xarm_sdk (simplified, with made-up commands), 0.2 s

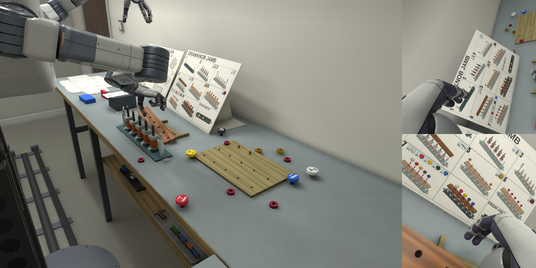R 481 113 81, 20 3 -98, 98 -1 20, 66, tips 15 6 124, 24 87 125, 6 87 125, -10 40 66, -21 39 59. L 511 377 432, 0 0 -100, -77 64 0, 96, tips 15 12 123, 21 -106 124, 4 -106 125, -13 -107 122, -28 -104 102. Base. Camera 148 -1027 509, 40 81 -42, 90 -44 -1
right.set_servo_cartesian([480.9, 113.2, 81.2, 168.7, -1.7, 90.0])
right.set_gripper_position(585)
right.move_thumb(14.6, 6.1, 124.2)
right.move_index(24.2, 87.1, 125.4)
right.move_middle(6.1, 87.3, 125.1)
right.move_ring(-10.0, 40.3, 65.8)
right.move_little(-21.4, 38.9, 59.4)
left.set_servo_cartesian([510.7, 377.4, 431.8, 179.9, 0.1, -130.0])
left.set_gripper_position(850)
left.move_thumb(15.1, 12.0, 123.1)
left.move_index(21.1, -105.7, 124.2)
left.move_middle(4.0, -106.2, 125.3)
left.move_ring(-12.5, -106.9, 121.6)
left.move_little(-28.1, -104.4, 102.2)
base.move(0.0, 0.0, 0.0)

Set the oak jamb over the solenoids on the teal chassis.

right.set_servo_cartesian([482.3, 118.3, 54.3, 168.4, -2.2, 90.9])
right.set_gripper_position(581)
right.move_thumb(14.6, 6.2, 124.3)
right.move_index(24.2, 87.3, 125.4)
right.move_middle(6.1, 87.5, 125.0)
right.move_little(-21.2, 39.0, 59.5)
left.set_servo_cartesian([510.8, 377.0, 432.1, 179.9, 0.1, -130.0])
base.move(0.0, -0.1, 0.0)
